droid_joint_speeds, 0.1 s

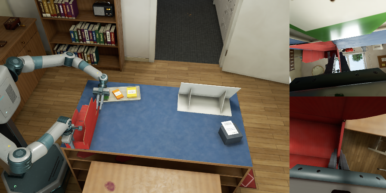R joints 90 32 -106 112 -96 75 -101, 541 -122 25, 0 0 -100, 4 -100 0, 8. L joints 57 52 -74 77 -32 61 -95, 639 209 53, 3 -94 -33, 100 4 -2, 16. Torso joints 727. Base. Camera 1117 -955 1429, -7 69 -72, 99 11 1

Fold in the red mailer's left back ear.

[0.00, 0.00, 0.00, 0.00, 0.00, 0.00, -0.01, 1.00, 0.07, -0.25, 0.00, -0.28, -0.05, 0.05, 0.02, 0.87, 0.000, 0.000, 0.000, 0.00]
